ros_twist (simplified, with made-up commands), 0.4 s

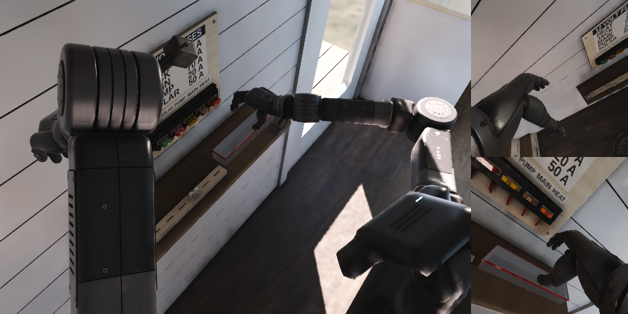R 590 -371 109, 43 -1 -90, 90 -1 43, 68, tips 15 5 124, 24 88 126, 7 89 125, -10 40 66, -21 39 60. L 453 149 505, 0 0 -100, -100 0 0, 96, tips 15 12 123, 21 -106 124, 4 -106 125, -13 -107 122, -28 -104 102. Base. Camera 127 289 906, 38 -51 -77, -79 -61 1

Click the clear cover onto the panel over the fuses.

right_twist: {linear: {x: 0.002, y: -0.020, z: -0.042}, angular: {x: 0.01, y: 0.69, z: 0.00}}
right_gripper: {position: 0.068}
right_thumb: {thumb_x: 0.000, thumb_y: 0.000, thumb_z: 0.000}
right_index: {index_x: 0.000, index_y: 0.000, index_z: 0.000}
right_middle: {middle_x: 0.000, middle_y: 0.000, middle_z: 0.000}
right_ring: {ring_x: 0.000, ring_y: 0.000, ring_z: 0.000}
right_little: {little_x: 0.000, little_y: 0.000, little_z: 0.000}
left_twist: {linear: {x: 0.001, y: 0.001, z: 0.000}, angular: {x: 0.00, y: 0.00, z: 0.00}}
left_gripper: {position: 0.096}
left_thumb: {thumb_x: 0.000, thumb_y: 0.000, thumb_z: 0.000}
left_index: {index_x: 0.000, index_y: 0.000, index_z: 0.000}
left_middle: {middle_x: 0.000, middle_y: 0.000, middle_z: 0.000}
left_ring: {ring_x: 0.000, ring_y: 0.000, ring_z: 0.000}
left_little: {little_x: 0.000, little_y: 0.000, little_z: 0.000}
cmd_vel: {linear: {x: 0.000, y: 0.000}, angular: {z: 0.000}}
